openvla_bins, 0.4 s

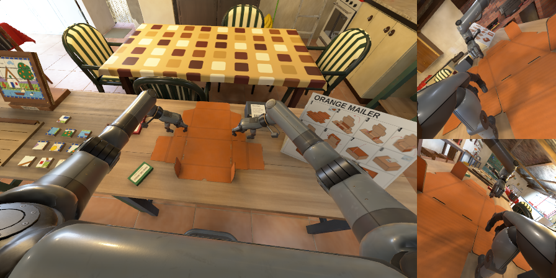R 176 -17 816, -18 55 82, -96 -29 -1, 35, tips 17 11 112, 27 81 113, 6 44 75, -13 40 66. L -163 -45 838, 18 56 80, -98 13 13, 35, tips 17 -11 112, 27 -81 113, 6 -44 75, -13 -40 66. Base. Head 6 54. Camera 668, 0 -58 -81

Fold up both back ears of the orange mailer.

130 130 133 130 130 127 92 128 128 128 128 128 128 128 128 128 128 128 128 126 130 132 128 125 127 92 128 128 128 128 128 128 128 128 128 128 128 128 128 128 128 128 128
